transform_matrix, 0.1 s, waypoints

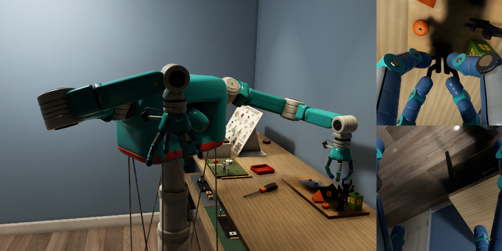R 381 -298 364, 0 1 -100, 30 96 1, 126, tips 0 -73 123, 72 0 123, 0 72 123, -72 0 123. L 496 439 151, -1 1 -100, -40 92 1, 26, tips 0 20 123, 20 0 123, 0 -20 123, -20 0 123. Base. Camera 1045 -840 658, -73 64 -23, 66 75 0
right matrix: -0.955 0.296 0.001 0.381 0.296 0.955 0.007 -0.298 0.001 0.007 -1.000 0.364; gripper: 0.126; thumb: 0.000 -0.073 0.123; index: 0.072 0.000 0.123; middle: 0.000 0.072 0.123; ring: -0.072 0.000 0.123
left matrix: -0.915 -0.402 -0.015 0.496 -0.402 0.915 0.006 0.439 0.011 0.012 -1.000 0.151; gripper: 0.026; thumb: 0.000 0.020 0.123; index: 0.020 0.000 0.123; middle: 0.000 -0.020 0.123; ring: -0.020 0.000 0.123
base: 0.000 0.000 0.000

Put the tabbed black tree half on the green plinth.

right matrix: -0.956 0.294 0.002 0.380 0.294 0.956 0.007 -0.298 0.000 0.007 -1.000 0.364
left matrix: -0.962 -0.273 -0.012 0.529 -0.273 0.962 0.013 0.434 0.008 0.016 -1.000 0.157; thumb: 0.000 0.019 0.123; middle: 0.000 -0.019 0.123
